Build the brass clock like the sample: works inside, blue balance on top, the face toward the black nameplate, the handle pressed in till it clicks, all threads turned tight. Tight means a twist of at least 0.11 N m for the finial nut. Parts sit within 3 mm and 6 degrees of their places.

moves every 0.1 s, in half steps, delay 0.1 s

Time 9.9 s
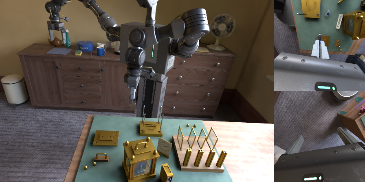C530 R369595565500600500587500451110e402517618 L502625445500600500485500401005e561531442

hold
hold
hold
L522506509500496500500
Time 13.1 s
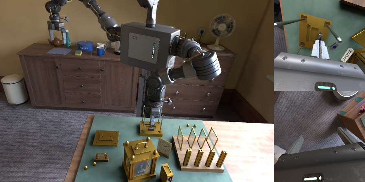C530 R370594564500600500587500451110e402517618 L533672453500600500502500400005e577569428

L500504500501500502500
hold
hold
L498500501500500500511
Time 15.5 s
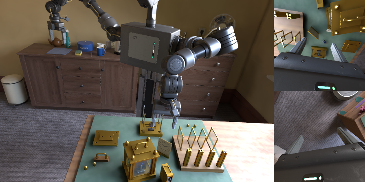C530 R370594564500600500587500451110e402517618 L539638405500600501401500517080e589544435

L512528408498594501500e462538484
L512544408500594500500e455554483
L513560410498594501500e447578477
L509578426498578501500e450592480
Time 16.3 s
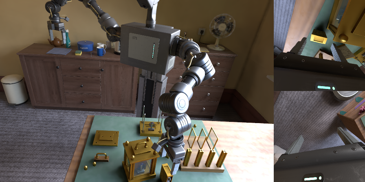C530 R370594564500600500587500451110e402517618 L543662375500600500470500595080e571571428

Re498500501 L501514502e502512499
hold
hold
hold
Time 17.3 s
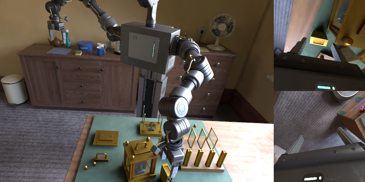C530 R370594564500600500587500451110e402517618 L543665376500600500473500596080e571575428

hold
L500504500
L502518499502498499500
L504530499
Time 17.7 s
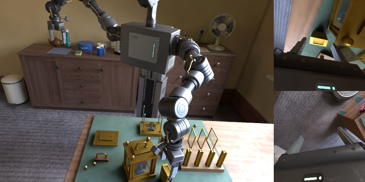C530 R370594564500600500587500451110e402517618 L543666376500600500472500596080e571575428

L502532499
L502524499500500500460
L502512499498500501460
L503504501498500501460
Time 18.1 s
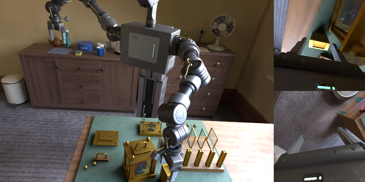C530 R370594564500600500587500451110e402517618 L544672375500600501472499596080e568580428

hold
L500498500500500500460
L498498501500500500490
L498498501500500500490
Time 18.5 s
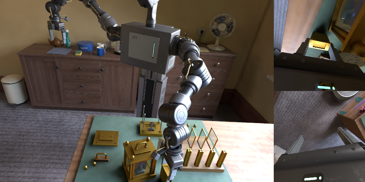C530 R370594564500600500587500451110e402517618 L544672375500600500472500596060e570580428

L500498500500500500490
hold
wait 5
L500496500
L499496498
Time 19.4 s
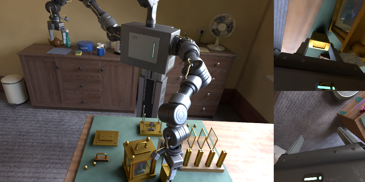C530 R370594564500600500587500451110e402517618 L544672375500600500472500596060e569580428

hold
hold
hold
L500474504500496500500
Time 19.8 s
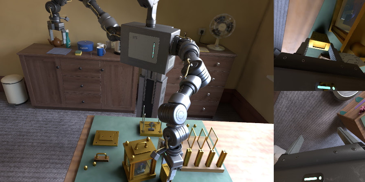C530 R370594564500600500587500451110e402517618 L544672375500600500472500596060e569580428

L500446511500492500500
L497420531500486500500
L492406554500476500500
L491404574500468500500
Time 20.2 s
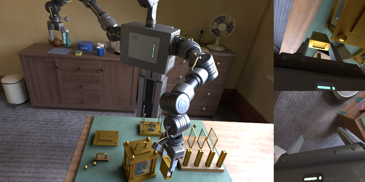C530 R370594564500600500587500451110e402517618 L543659380500600500463500593060e575572428

L490414587502464499500e561430514
L487424597503460501500e548426519
L485432604503456501500e540430521
L485438608502454499500e530434523
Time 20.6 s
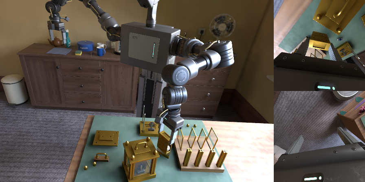C530 R370594564500600500587500451110e402517618 L541642399500600499439500579060e589557431

L484440613502452499500e525442522
L485446614502452499500e517444523
L486452616502452499500e508448522
L485464619502452499500e500460517
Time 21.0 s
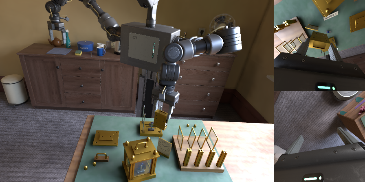C530 R370594564500600500587500451110e402517618 L537628426500600499413500549060e595541437

L484480621502450499500e489472511
L483510615502452499500e472490500
L484540606502454499500e455508489
L490574581502464499500e445536478
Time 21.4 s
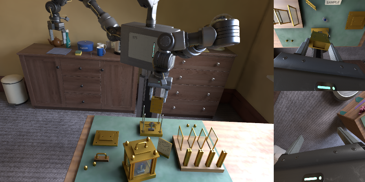C530 R370594564500600500587500451110e402517618 L534628448500600499402500519060e592537438

L493598556503474501500e443560472
L497602533503482501500
L499590513500488500500
L500576506500494500500e479576478
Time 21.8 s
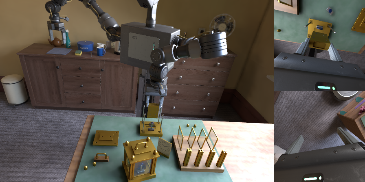C530 R369594564500600500587500451110e402517618 L533648459500600500400500500060e581549433

L501562502e490566485
L500552500e492548490
L500542500
L501522502
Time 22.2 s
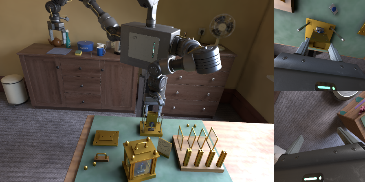C530 R370594564500600500587500451110e402517618 L533663459500600500400500499060e576565429

L501506502
hold
hold
L502500499
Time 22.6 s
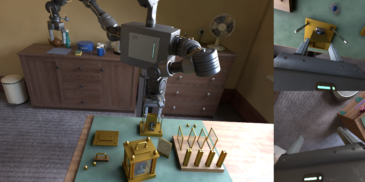C530 R370594564500600500587500451110e402517618 L533664459500600500400500499060e576566429

L503504497
L502508499
L500508500
L500506500
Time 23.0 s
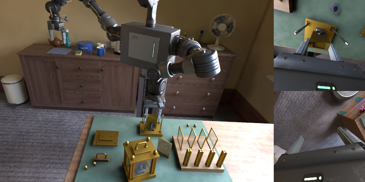C530 R370594564500600500587500451110e402517618 L533666459500600500400500499060e576567428

L500506500
L501508502
L501506502
L500502500
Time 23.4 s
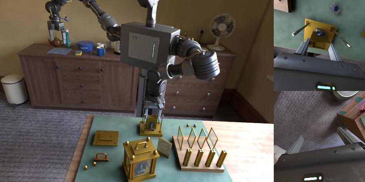C530 R370594564500600500587500451110e402517618 L533667459500600500400500499060e576569428

hold
L500500500
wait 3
L500498500500500500510
L500498500500500500509
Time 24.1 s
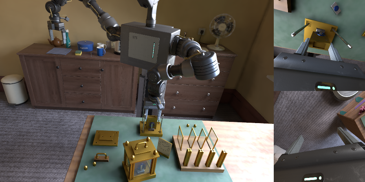C530 R370594564500600500587500451110e402517618 L533668459500600500400500499060e576569428

hold
hold
hold
hold
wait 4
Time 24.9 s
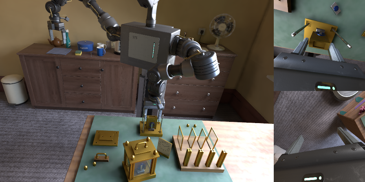C530 R370594564500600500587500451110e402517618 L533667459500600500400500499069e576569428

L502502499
hold
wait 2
L498476501
L492448496
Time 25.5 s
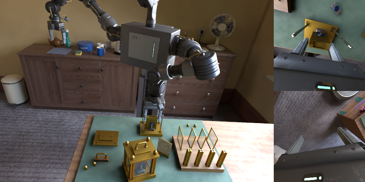C530 R370594564500600500587500451110e402517618 L533667459500600500400500499069e577567428

L472424487
L447412477e478422517
L431410470
L431416470
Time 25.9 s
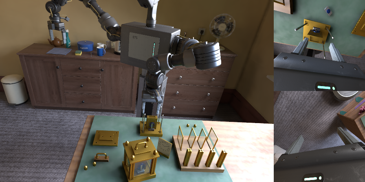C530 R370594564500600500587500451110e402517618 L527653456500600500400500499069e575556431

L446434475
L464458484
L484480491
hold
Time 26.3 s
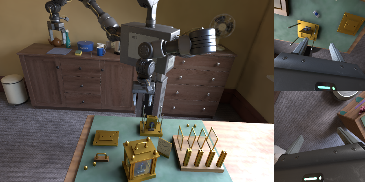C530 R369594564500600500587500451110e402517618 L514638451500600500400500499069e569545434

L500500500
hold
B500500501
B500500510
B500500526
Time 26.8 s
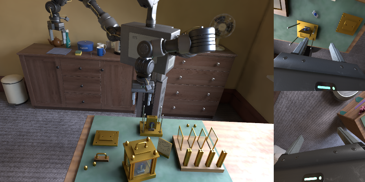C530 R369594564500600500587500451110e401517617 L515637451500600500400500498069e570545435

R503498497 L504500499 B500500543
R504498494 B500500555
R504498494 L505502496 B500500563
B500500562
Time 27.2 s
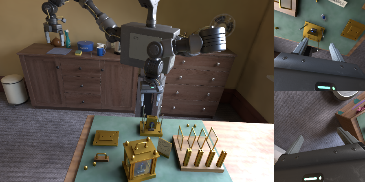C530 R371594545500600500592500462110e397517602 L529637449500600500401500487069e585545440

B500500557
B500500547
B500500531
R497500503 B500500514
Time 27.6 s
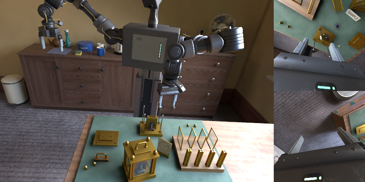C530 R378594517500600500598500478110e393517578 L550637450500600500405500470069e606546451

L496498501
hold
hold
R501500502
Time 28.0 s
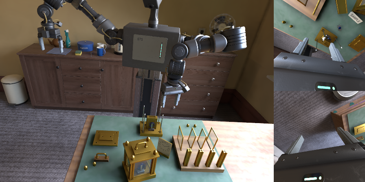C530 R379594514500600500598500481110e393517575 L552637451500600500405500468069e609545453

hold
hold
hold
hold
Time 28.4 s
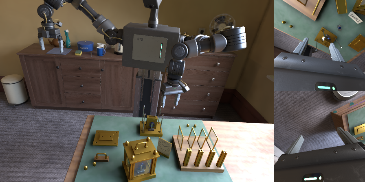C530 R379594514500600500598500481110e393517575 L552637451500600500405500468069e609545453

L486500490500490500469
L468504478500478500500
L448524464500466500500
L429548454500454500500
